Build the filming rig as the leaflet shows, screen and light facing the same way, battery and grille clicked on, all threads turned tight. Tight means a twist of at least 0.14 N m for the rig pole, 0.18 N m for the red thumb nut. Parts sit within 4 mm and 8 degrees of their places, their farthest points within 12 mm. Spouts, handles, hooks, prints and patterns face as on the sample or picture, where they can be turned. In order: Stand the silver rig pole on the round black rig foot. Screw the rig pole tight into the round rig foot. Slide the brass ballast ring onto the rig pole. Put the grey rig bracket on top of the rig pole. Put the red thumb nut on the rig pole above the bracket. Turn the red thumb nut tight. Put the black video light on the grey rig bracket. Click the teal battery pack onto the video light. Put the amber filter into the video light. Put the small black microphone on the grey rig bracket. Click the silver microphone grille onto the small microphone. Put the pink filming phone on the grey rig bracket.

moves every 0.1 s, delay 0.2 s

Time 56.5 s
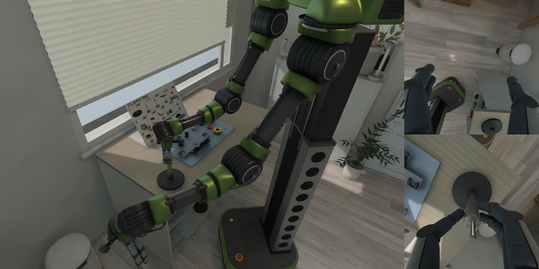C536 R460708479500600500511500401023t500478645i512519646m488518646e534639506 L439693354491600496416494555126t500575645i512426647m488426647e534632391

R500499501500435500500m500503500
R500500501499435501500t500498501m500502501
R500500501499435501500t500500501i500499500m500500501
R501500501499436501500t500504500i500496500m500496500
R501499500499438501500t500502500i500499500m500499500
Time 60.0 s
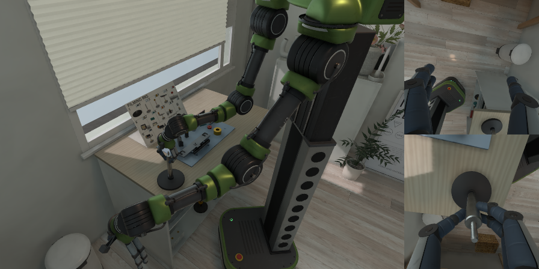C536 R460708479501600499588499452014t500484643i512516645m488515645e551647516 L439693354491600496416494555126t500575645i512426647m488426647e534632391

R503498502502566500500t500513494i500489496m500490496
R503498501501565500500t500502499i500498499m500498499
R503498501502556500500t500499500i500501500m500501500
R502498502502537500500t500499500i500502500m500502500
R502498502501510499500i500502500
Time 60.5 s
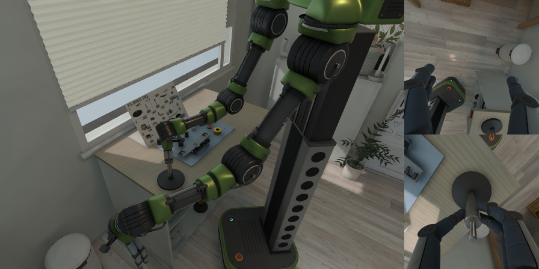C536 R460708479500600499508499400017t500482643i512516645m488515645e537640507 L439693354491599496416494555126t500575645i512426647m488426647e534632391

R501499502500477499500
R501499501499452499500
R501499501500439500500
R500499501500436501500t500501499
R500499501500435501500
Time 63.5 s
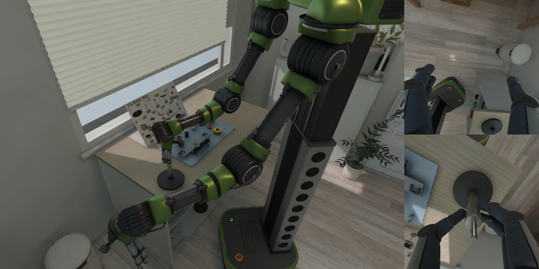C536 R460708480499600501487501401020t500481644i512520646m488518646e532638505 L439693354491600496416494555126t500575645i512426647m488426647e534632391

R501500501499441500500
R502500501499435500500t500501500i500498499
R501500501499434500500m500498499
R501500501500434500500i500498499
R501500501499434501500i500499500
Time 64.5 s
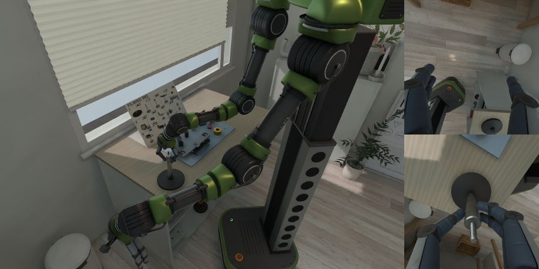C536 R460708479501600501600499498018t500481644i512516645m488517645e553648518 L439693354491599496416494555126t500575645i512426647m488426647e534632391

R501498501499550501500t500527486i500481492m500475489
R501498501500561502500t500523489i500485494m500478491
R501498502501565502500t500518493i500490496m500483494
R501498501501565501500t500519492i500488496m500481493
R500498502501566501500t500521490i500486495m500480492
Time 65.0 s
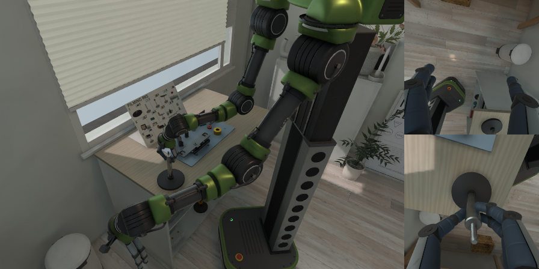C536 R460708479501600500591499458014t500484643i512514644m488516645e552647517 L439693354491599496416494555126t500575645i512426647m488426647e534632390

R500499501501565501500t500518492i500488495m500483493
R501498501501564500500t500507497i500495498m500493498
R501498501501561500500t500499500i500501500m500501500
R500498502501544500500t500498500i500502500m500502500
Rt500498500
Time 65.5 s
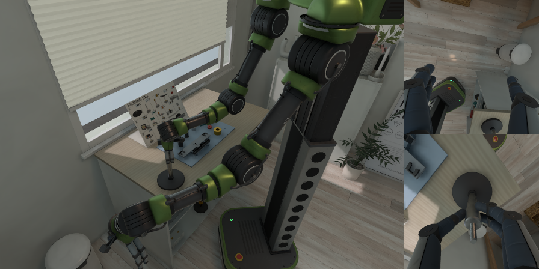C536 R460708479500600500506500400017t500483644i512515645m488518646e535639506 L439693354491599496416494555126t500575645i512426647m488426647e534632391

R499499501499489500500
R500500501498461499500t500500499
R500500501499443499500t500501500
R501500501499436500500
R500500501499435500500i500497499
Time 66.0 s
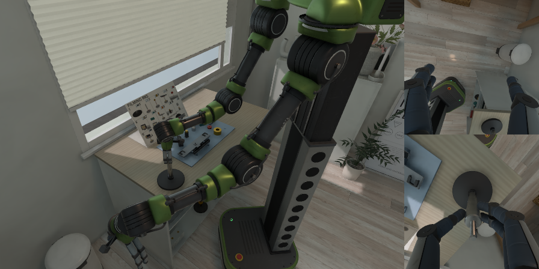C536 R460708479500600500514500401021t500481643i512518645m488519646e535639506 L439693354491600496416494555126t500575645i512426647m488426647e534632391

R500500501499435500500
R500499501499435501500i500497499
R500499500499435501500t500499502i500502501m500499501
R501499500499436501500t500502500i500499500m500497499
R500500500499440501500t500516493i500488496m500486495
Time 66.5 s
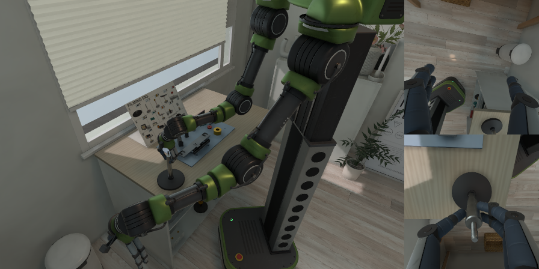C536 R460708479501600500590499457020t500482644i512518645m488519646e549646514 L439693354491600496416494555126t500575645i512426647m488426647e534632391

R500500501499472501500t500528484i500477490m500477489
R500499502499513501500t500527485m500478490
R501499502500546501500t500525487i500480492m500478491
R501499502500560501500t500521490i500483494m500481493
R501498502501564501500t500516494i500488496m500486495
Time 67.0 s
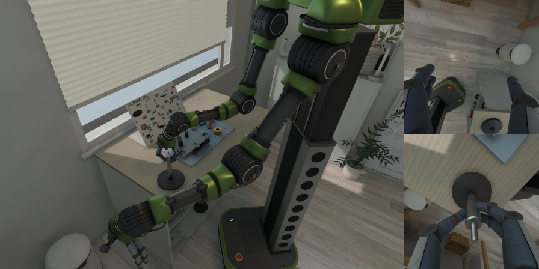C536 R460708479501600500600499499014t500485643i512515644m488516645e554648519 L439693354491600496416494555126t500575645i512426647m488426647e534632390

R501498502501565501500t500517492i500486495m500484494
R501499502501566501500t500520491i500485494m500483493
R501499502501566500500t500519492m500484494
R501499502501565500500t500509497i500493498m500492498
R501498501501563500500t500499500i500501500m500501500
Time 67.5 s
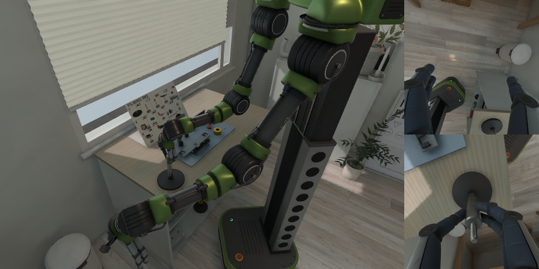C536 R460708479499600500546500411015t500484643i512515645m488516645e542643510 L439693354491599496416494555126t500575645i512426647m488426647e534632391

R501498502501548500500t500498500i500502500m500502500
R501499502501528499500
R501499501500496499500
R500500501499466499500
R501500501499445500500
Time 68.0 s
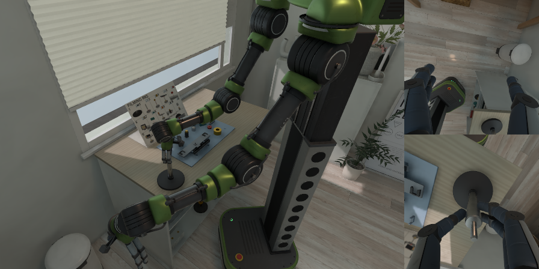C536 R460708479499600501486501401020t500482644i512519645m488519646e533638505 L439693354491600496416494555126t500575645i512426647m488426647e534632391

R501499501499437500500
R501499501500435500500i500498499
R500499501500435500500i500498499
R500500501500435500500
R500500501499435500500t500496502i500502501m500501501
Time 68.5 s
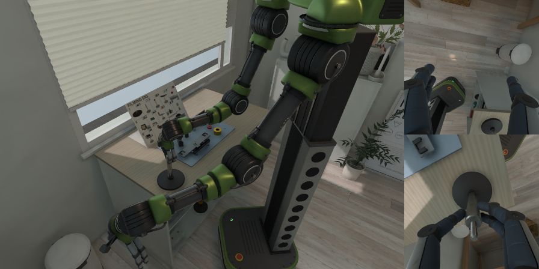C536 R460708479500600500564500423020t500482644i512519645m488519645e543644510 L439693354491599496416494555126t500575645i512426647m488426647e534632391

R501500500499436501500t500505499i500497500m500496499
R501499500498438501500t500519492i500486496m500484495
R500499500498451501500t500531482i500476489m500475488
R500499501499472501500t500529483i500477490m500476489
R500498501499489501500t500527485m500477490
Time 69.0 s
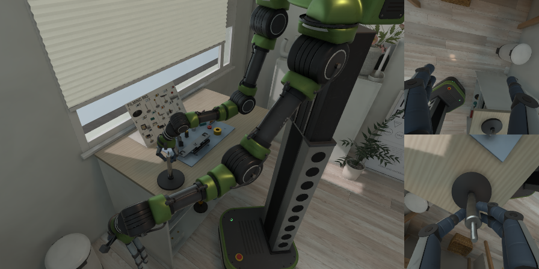C536 R460708479500600500599500516015t500484643i512516645m488516645e555648520 L439693354491600496416494555126t500575645i512426647m488426647e534632391

Rt500525487i500480492m500478491
Rt500524488m500479491
Rt500523489i500481493m500480492
R501498502500514500500t500522489i500482493
R502499502500534500500t500522490m500481492
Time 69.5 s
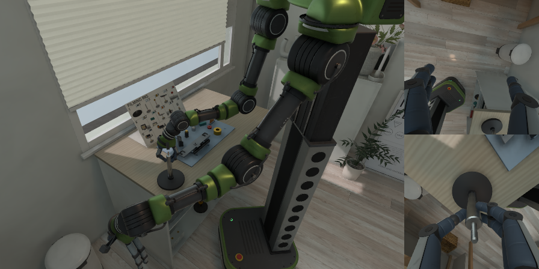C536 R460708479500600500597500526014t500485643i512515645m488516645e555649521 L439693354491599496416494555126t500575645i512426647m488426647e534632390

R502499503500552500500t500521490i500484493
R502499503500561501500t500520491i500484494m500482493
R502499503501564501500i500485494m500483494
R502499503501565501500t500519492m500484494
R502499503501566501500i500486495
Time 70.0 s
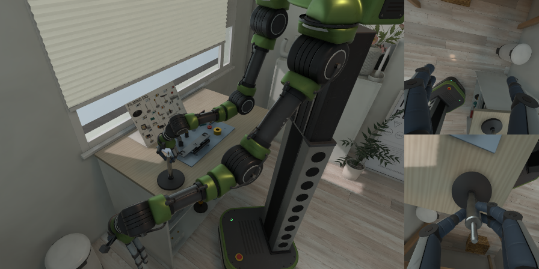C536 R460708479500600499590500457015t500484643i512515645m488516645e551647516 L439693354491600496416494555126t500575645i512426647m488426647e534632391

R503499502501566500500t500518492
R503499502501565500500t500509496i500493497m500492497
R503499501501563500500t500500499i500499500m500499500
R502498501501551500500t500499500i500501500m500501500
R502498501501532500500t500498500i500502500m500502500
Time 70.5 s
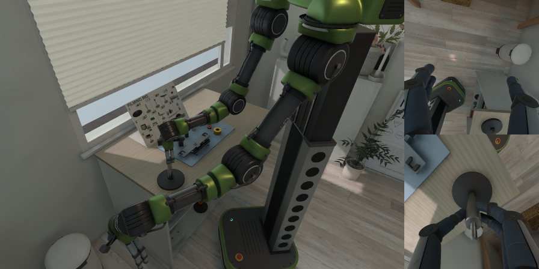C536 R460708479499600500513500401016t500483643i512516645m488517646e537640507 L439693354491600496416494555126t500575645i512426647m488426647e534632391

R501498501500502500500
R500499501499471500500
R500499501499449499500
R500499501500438500500
R500499501500435500500
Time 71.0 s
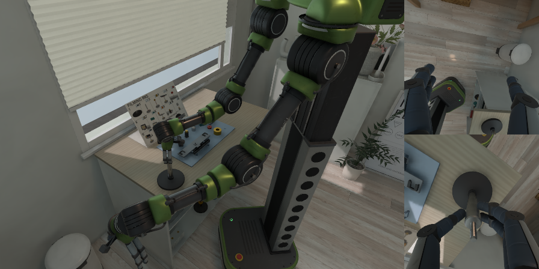C536 R460708479500600499516499401021t500481644i512518645m488519646e537640507 L439693354491600496416494555126t500575645i512426647m488426647e534632391

R500500501500435501500
R500500501499435501500
R500500501499435501500
R500499500499436501500t500499501i500500501
R500499500499437501500t500511497i500492498m500491498
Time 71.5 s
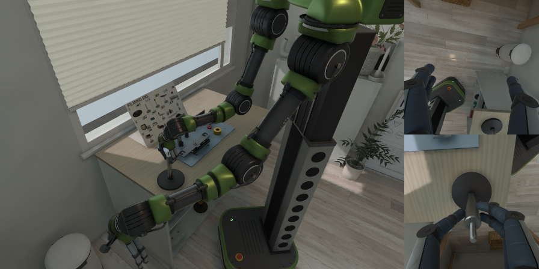C536 R460708479501600500591499459021t500481644i512518645m488519646e551647516 L439693354491600496416494555126t500575645i512426647m488426647e534632391

R500498500499457501500t500524489i500481493m500480493
R500499502500497501500t500532481i500475488m500475488
R501499502500534500500t500527485i500479490m500479490
R502499502501556500500t500525487i500480491m500479491
R502498502501563501500t500524488i500481492m500480492
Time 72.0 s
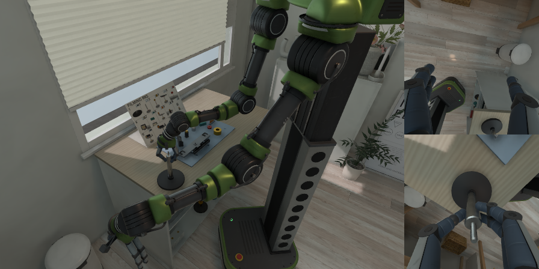C536 R460708479501600500600499505014t500484643i512515645m488515645e555648520 L439693354491599496416494555126t500575645i512426647m488426647e534632390

R502498502501566501500t500523489m500481492
R502498502501566501500i500482493m500482493
R502498502501566501500t500522490i500483493
R502498502502565500500t500514494i500489496m500489496
R502498502502564500500t500502499i500498499m500498499
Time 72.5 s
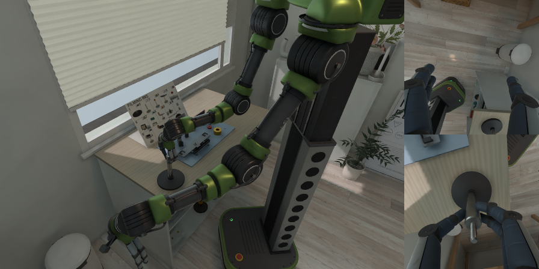C536 R460708479500600499553499415014t500484643i512515645m488515645e543644510 L439693354491599496416494555126t500575645i512426647m488426647e534632391

R502498502501555500500t500499500i500501500m500501500
R502498502501536500500t500498500i500502500m500502500
R501499502500509500500
R500499501500477500500
R500499501500453500500
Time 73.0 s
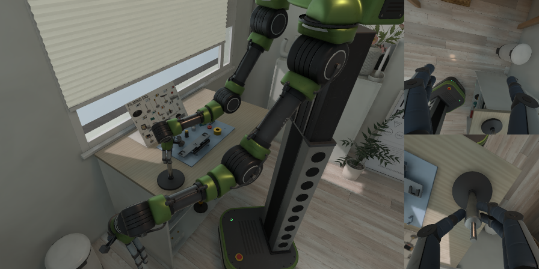C536 R460708479499600500487500401020t500481644i512517645m488518646e533638505 L439693354491600496416494555126t500575645i512426647m488426647e534632391

R500499501500439500500
R500499501500435500500
R500499501500435500500t500501500
R500500501499435500500
R501500501499435500500
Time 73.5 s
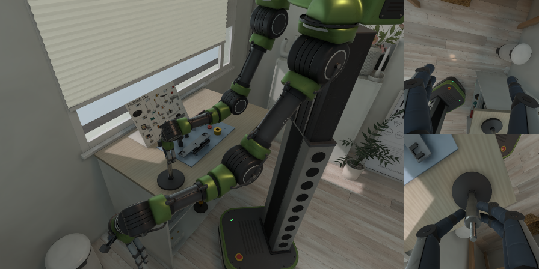C536 R460708479500600500558500418020t500481643i512518645m488518645e542643510 L439693354491600496416494555126t500575645i512426647m488426647e534632391

R501500501499435501500t500499501i500501501m500501501
R501499500499437501500t500513496i500489497m500489497
R500499500499450502500t500526487i500479491m500479491
R500499501499488501500t500531481i500475488m500475488
R501499501500527501500t500527485i500480491m500479490
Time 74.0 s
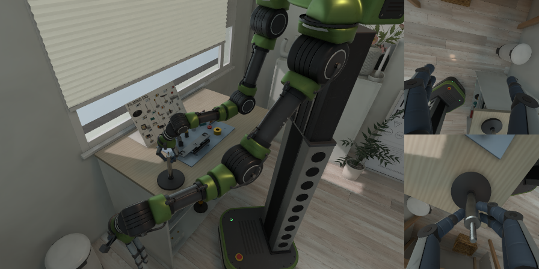C536 R460708479501600500600499502016t500482644i512515645m488516645e554648519 L439693354491600496416494555126t500575645i512426647m488426647e534632391

R501498502500554500500t500526487m500479491
R501498502501563501500t500525488i500481492
R501498502501566501500m500480492
R502498502502566501500t500524488i500482493
R502498502501566501500t500523489m500481492
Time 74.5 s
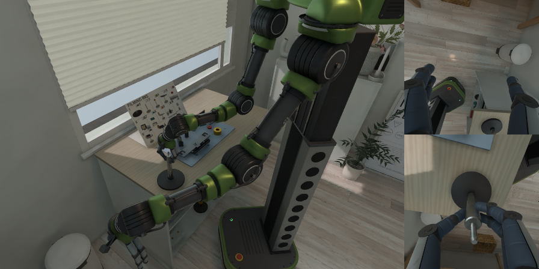C536 R460709479501600499589499455014t500484643i512514645m488515645e552647517 L439693354491600496416494555126t500575645i512426647m488426647e534632391

R502498502501566500500t500517493i500487495m500486495
R502498501501565500500t500505498i500496499m500496499
R501498502502559500500t500499500i500501500m500501500
R501498502502540500500t500498500i500502500m500502500
R501498502501516499500
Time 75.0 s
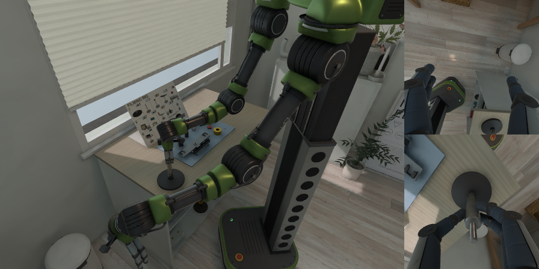C536 R460708479499600499511499401016t500482643i512515645m488516645e538641507 L439693354491599496416494555126t500575645i512426647m488426647e534632391

R501499502500483499500
R500499501499457500500
R500500501499440500500
R501499501500435500500
R501499501500435500500i500498499
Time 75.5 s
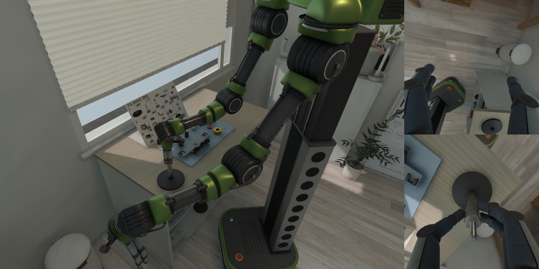C536 R460708479500600499517499401020t500481644i512518645m488518645e536639506 L439693354491600496416494555126t500575645i512426647m488426647e534632391

R500499501500435501500t500501500
R500500501499435501500
R500500501499435501500t500496502i500503502m500499501
R500500501499437501500t500510497i500493499m500491498
R500499501499441501500t500525489i500481493m500481493
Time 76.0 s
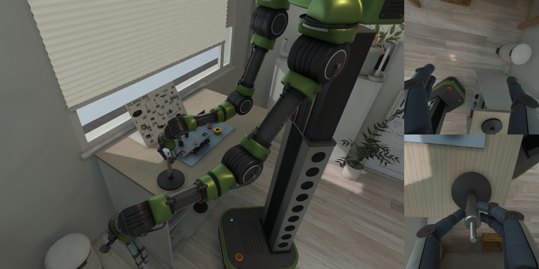C536 R460708479501600500592499461020t500480644i512517645m488518645e550646515 L439693354491600496416494555126t500575645i512426647m488426647e534632391

R500499501499459501500t500533481i500474487m500474487
Rt500527485i500478490m500478490
Rt500524488i500480491m500479491
R501498501500499501500t500522490i500481493m500481492
Rt500517493i500486495m500485494
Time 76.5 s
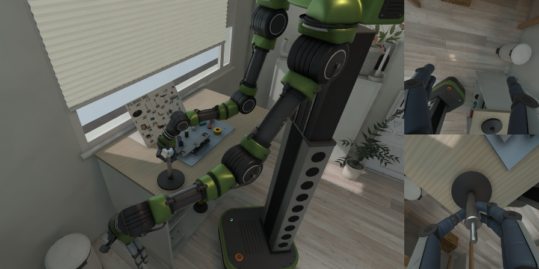C536 R460709479500600500597500525014t500484643i512515645m488515645e555648521 L439693354491599496416494555126t500575645i512426647m488426647e534632390

Rt500513495i500489496m500488496
R500498501t500512496i500490497m500489497
Rt500512496m500490497
Rt500511497i500491497
R500498501t500511496i500490496m500489496
hold
Rm500490496
Rt500509497i500492497m500491497
Rt500508497m500492497
Rt500507497i500493497
R500498501500511500500t500506498i500494498m500493498
R501499501500531500500
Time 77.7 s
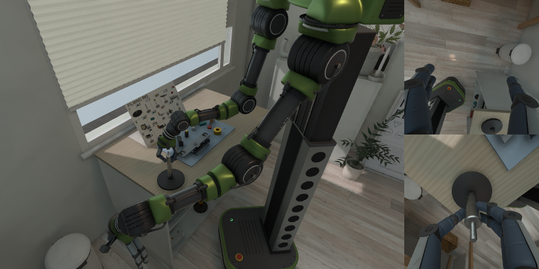C536 R460708479500600500597500525016t500483644i512516646m488516646e555649521 L439693354491599496416494555126t500575645i512426647m488426647e534632391

R501499502500550500500t500507498i500493498m500492497
R501499502500561500500t500506498i500494498m500493497
R501499502501564500500t500504499i500496499m500495498
R501499502501565501500i500497499
R501499502501565501500
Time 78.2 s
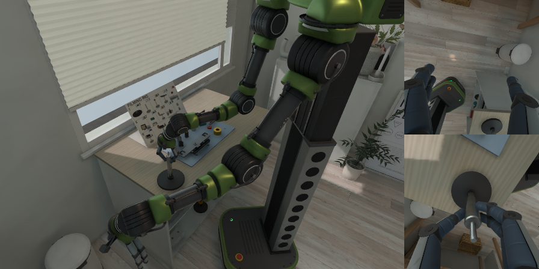C536 R460708479501600499595499467016t500482645i512515646m488516646e551647516 L439693354491599496416494555126t500575645i512426647m488426647e534632391

R501499501501565501500
R501498501501565500500t500502499i500498499m500497499
R502498501501564500500t500501500i500499500m500499500
R501498501500553499500t500499500i500501500m500501500
R501499502500534499500t500497500i500503500m500503500
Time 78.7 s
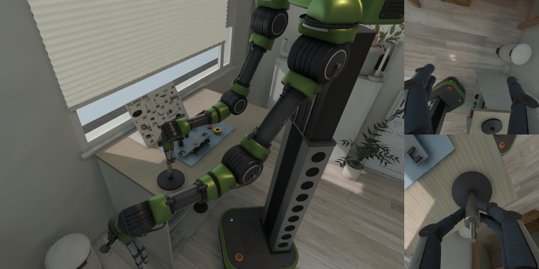C536 R460708479499600500524500403017t500481645i512516646m488516646e537640507 L439693354491599496416494555126t500575645i512426647m488426647e534632391

R501499501500506499500t500497500i500503500m500503500
R501500501500474500500
R501500501499451500500t500499500i500501500
R501500501499439500500i500502500m500502500
R500499501499435500500t500499500i500502500
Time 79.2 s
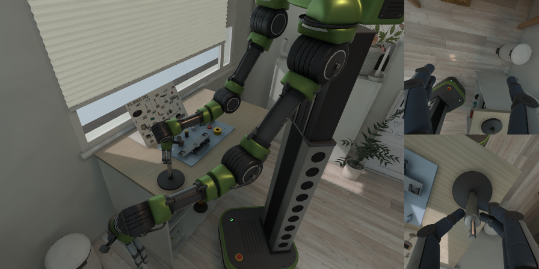C536 R460708479500600500505500400024t500478645i512519646m488519646e536640506 L439693354491600496416494555126t500575645i512426647m488426647e534632391

R500499501500435500500i500502500m500502500
R500500501500435500500
R500500501499435501500
R501500501499435501500t500504500i500496500m500495500
R501499500499437501500m500495500
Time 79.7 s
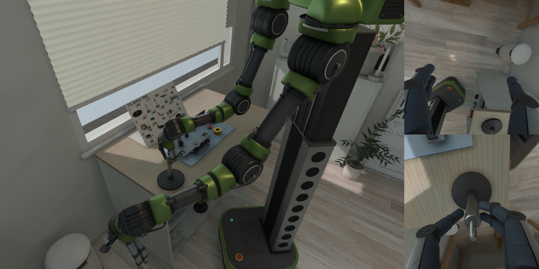C536 R460708479501600500581499441027t500477645i512521646m488522646e548646513 L439693354491600496416494555126t500575645i512426647m488426647e534632391

R500499501499454501500i500496500
R500499501499493501500t500506499i500495499m500495499
R501500502500531501500t500514495i500489496m500490496
R501500502500555500500t500514494i500488496m500489496
R501499502501563500500t500512495i500490497
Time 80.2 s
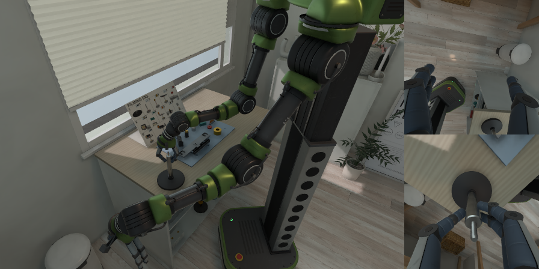C536 R460708479500600500599500512019t500482645i512518647m488517647e555648520 L439693354491599496416494555126t500575645i512426647m488426647e534632390

R501499502501565501500t500509497i500493498m500493498
R501498502501565501500m500492498
R502499502501565501500t500510497i500492498
R502499502501565500500t500507498i500495499m500495499
R502499501501564499500t500502499i500499499m500499499
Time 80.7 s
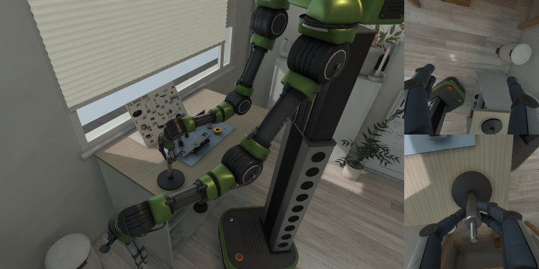C536 R460709479500600499571499429016t500483644i512516646m488516646e547645512 L439693354491599496416494555126t500575645i512426647m488426647e534632391

R502499501501558499500t500499500i500502500m500501500
R501498501501539499500t500498499i500504500m500502499
R501498501501513499500t500497499i500504500m500503499
R501499501500480499500t500498500m500502500
R500499501499455500500
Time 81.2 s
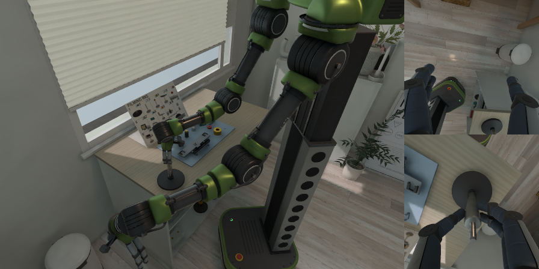C536 R460709479499600500490500400020t500481645i512518646m488518646e533638505 L439693354491600496416494555126t500575645i512426647m488426647e534632391

R501499501499440500500t500499501i500502501m500502501
R501499502500436500500t500499501
R500500501500435500500
R500500501500435501500t500499500m500501500
R500500501499435501500t500499500
